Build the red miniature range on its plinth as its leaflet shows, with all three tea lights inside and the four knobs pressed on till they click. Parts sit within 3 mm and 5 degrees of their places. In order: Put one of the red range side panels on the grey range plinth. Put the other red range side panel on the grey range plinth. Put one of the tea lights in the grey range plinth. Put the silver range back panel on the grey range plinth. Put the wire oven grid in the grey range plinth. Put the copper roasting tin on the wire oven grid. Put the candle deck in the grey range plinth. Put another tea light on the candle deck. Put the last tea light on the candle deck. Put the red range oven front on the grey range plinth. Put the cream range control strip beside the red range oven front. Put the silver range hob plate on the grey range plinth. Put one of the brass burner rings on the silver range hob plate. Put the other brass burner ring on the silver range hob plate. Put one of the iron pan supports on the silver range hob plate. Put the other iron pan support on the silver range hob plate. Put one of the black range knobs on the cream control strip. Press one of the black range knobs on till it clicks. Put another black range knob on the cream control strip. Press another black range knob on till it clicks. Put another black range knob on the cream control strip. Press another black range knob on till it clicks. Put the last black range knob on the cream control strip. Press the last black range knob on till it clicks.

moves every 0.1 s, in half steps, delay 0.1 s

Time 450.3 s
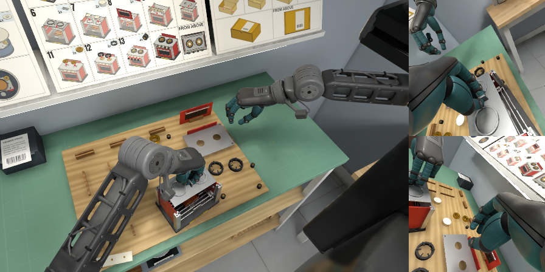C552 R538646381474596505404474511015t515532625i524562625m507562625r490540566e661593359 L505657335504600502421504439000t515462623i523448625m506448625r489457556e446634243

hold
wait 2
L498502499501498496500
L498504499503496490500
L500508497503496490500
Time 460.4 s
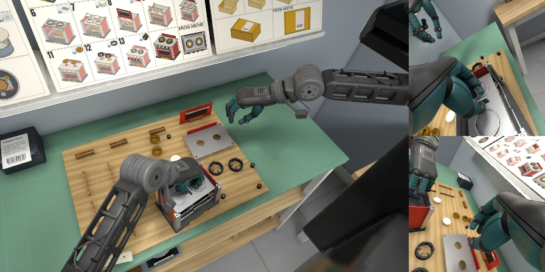C552 R538646381474596505404474511015t515532625i524562625m507562625r490540566e661593359 L505669335510599502426509433015t515469623i524438625m506438625r490460566e449637238

L497478498
L488460503500496500500t500519500i500487500m500486500
L473450513499488502500t500514499i500482500m500482500
L452458522499478502500t500508499i500484500m500484500
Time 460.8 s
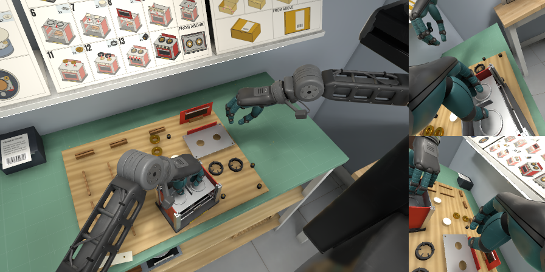C552 R538646381474596505404474511015t515532625i524562625m507562625r490540566e661593359 L503662336509600502428508431046t515487625i524427626m507426626r490460566e447635239

L434474529498470503500t500501500
L424494533498466503500t500499500
L425512535498464503500
L432530529498464503500
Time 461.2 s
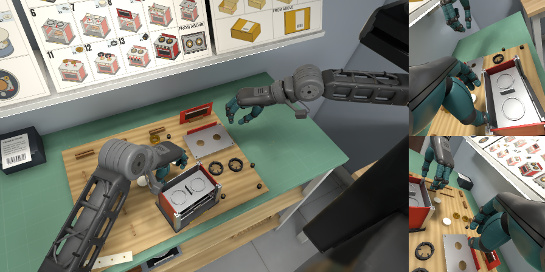C552 R538646381474596505404473511015t515532625i524562625m507562625r490540566e661593359 L488660342507600502446506416054t515488624i524419626m507419625r490460566e445633239

L438546527499464504500
L442560525499464504500
L447568525499464504500
L451572523498466503500
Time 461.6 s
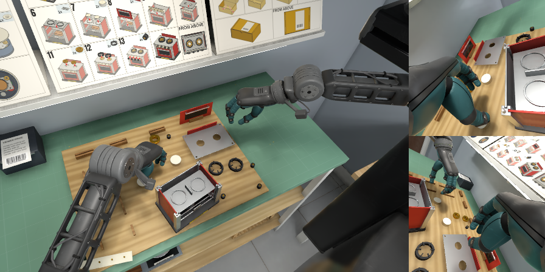C552 R538646381474596505404474511015t515532625i524562625m507562625r490540566e661593359 L476671348504600502469503405054t515488624i524419626m507419625r490460566e447636237

L453570520498468503500
L464564516499474504500
L479550509499486504500
L492534504500494503500
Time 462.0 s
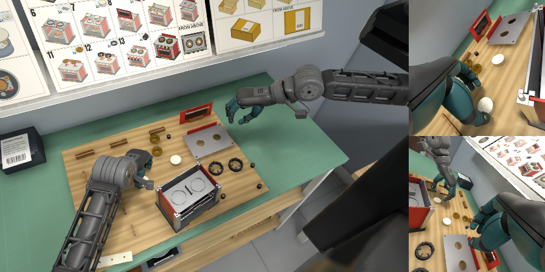C552 R538646381474596505404474511015t515532625i524562625m507562625r490540566e661593359 L468684351502600501486501401054t515488624i524419626m507419625r490460566e451639238

hold
hold
hold
L500500500
hold
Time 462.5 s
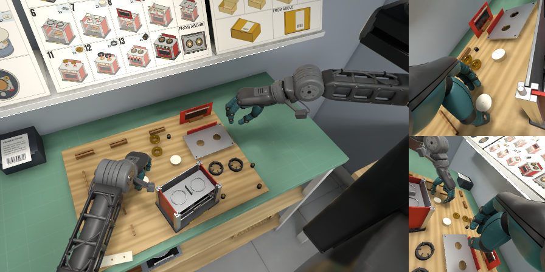C552 R538646381474596505404474511015t515532625i524562625m507562625r490540566e661593359 L468686351501600502487502401054t515488624i524419626m507419625r490460566e452640238

hold
L500510500
L500518500
L501522498
L500518500
L500518500
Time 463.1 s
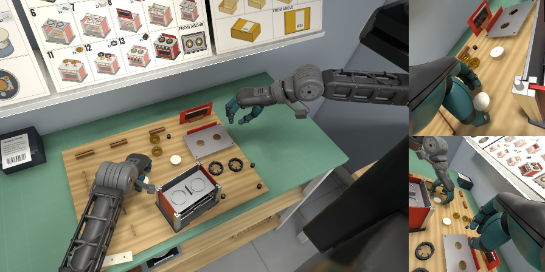C552 R538646381474596505404474511015t515532625i524562625m507562625r490540566e661593359 L468689351501600502487502401054t515488624i524419626m507419625r490460566e452640238

L500516500
hold
hold
hold
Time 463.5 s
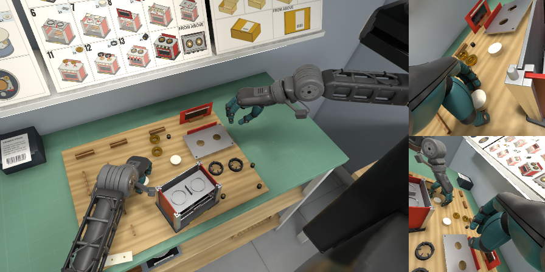C552 R538646381474596505404474511015t515532625i524562625m507562625r490540566e661593359 L468692351501600502487502401054t515488624i524419626m507419625r490460566e453641238

Lt500494500i500505500m500505500
hold
Lt500495500i500505500m500505500
Lt500496500i500505500m500505500
Lt500496500i500506500m500505500
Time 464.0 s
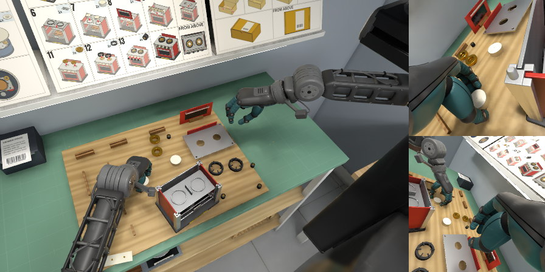C552 R538646381474596505404474511015t515532625i524562625m507562625r490540566e661593359 L468692351501600502487502401043t515483624i524424626m507424625r490460566e453641238

Lt500496500i500506500m500505500
Lt500496500i500506500m500505500
Lt500496500i500506500m500505500
Lt500499500i500501500m500501500
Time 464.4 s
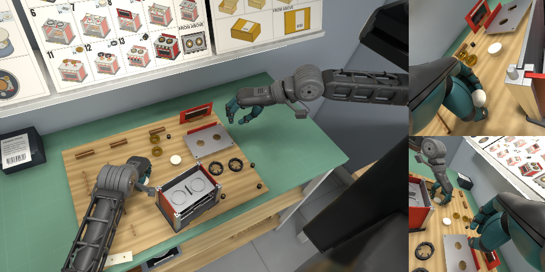C552 R538646381474596505404474511015t515532625i524562625m507562625r490540566e661593359 L468692351501600502487502401033t515479625i524431626m507430626r490460566e453641238

Lt500495499i500501499m500502499r500500499
Lr500500497
Lt500493499i499504499m499504499
Lr500500497
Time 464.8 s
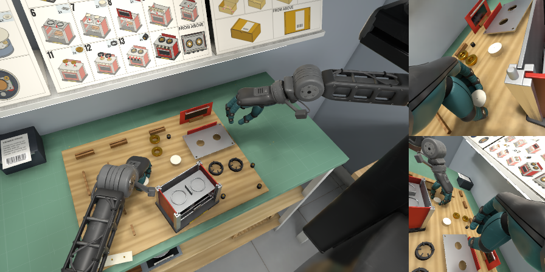C552 R538646381474596505404474511015t515532625i524562625m507562625r490540566e661593359 L468692351501600502487502401033t515479624i524432625m507431626r490460564e453641238

hold
hold
L500484500r500499499
L500468500
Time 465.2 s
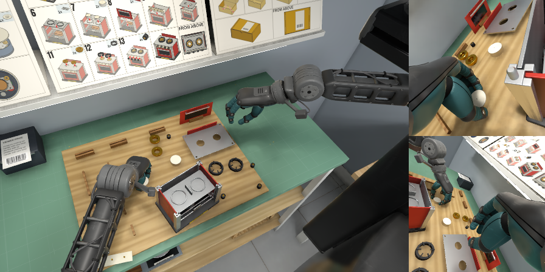C552 R538646381474596505404474511015t515532625i524562625m507562625r490540566e661593359 L468691351501600502487502401032t515479625i523432625m506431626r490460561e453641238

L500454500
L504450498500498500500
L513436492500494500500
L521422485498490499500
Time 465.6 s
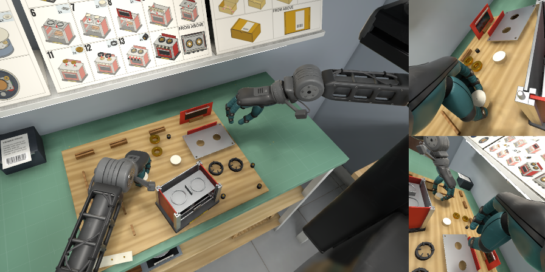C552 R538646381474596505404474511015t515532625i524562625m507562625r490540566e661593359 L469680350501600502489502401032t515479625i523432625m506431626r490459561e451639237

L529410481498486499500
L538408476500484500500
L552420463500484500500
L567442452498484499500
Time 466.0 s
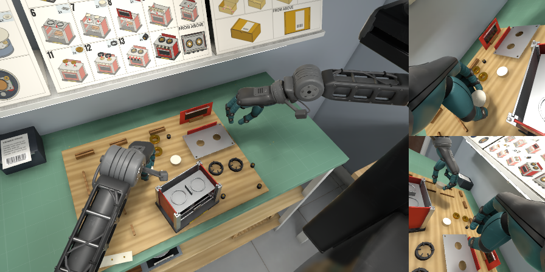C552 R538646381474596505404473511015t515532625i524562625m507562625r490540566e661593359 L477662345501600502499502400032t515479625i523432625m506431626r490459561e450638236

L578474443498484499500
L585498441500484500500
L576516447500486500500
L561524458500490500500
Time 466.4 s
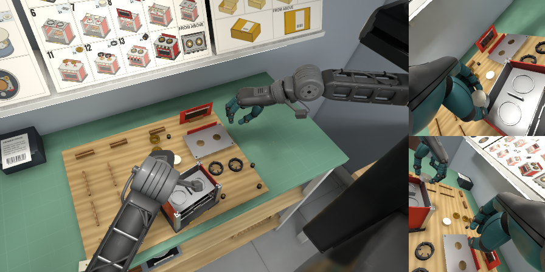C552 R538646381474596504404474511015t515532625i524562625m507562625r490540566e661593359 L493660333501600502511502401032t515479625i523432625m506431626r490459561e456643232

L536530474
L517532487497498500500
L502522497
L502508501
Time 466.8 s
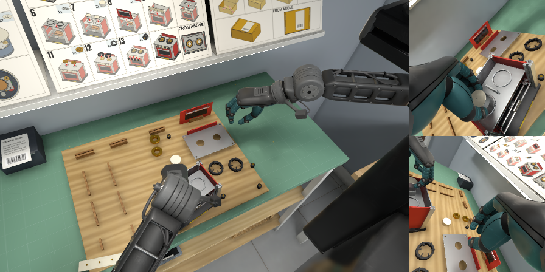C552 R538646381474596505404474511015t515532625i524562625m507562625r490540566e661593359 L498666330501600501514501401032t515479625i523432625m506431626r490459561e459645229

hold
L500500500
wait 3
L502508501502500501500
L502514501
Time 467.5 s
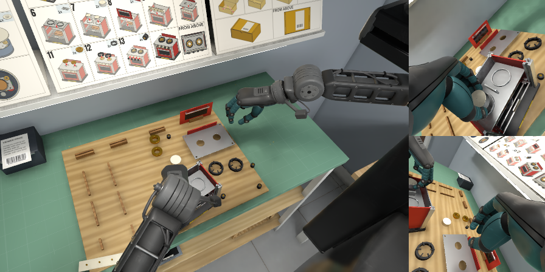C552 R538646381474596505404474511015t515532625i524562625m507562625r490540566e661593359 L498666330501600501513501401032t515479625i523432625m506431626r490459561e459645229

L501518498502500501500
L500516500
L500512500e496498499
hold
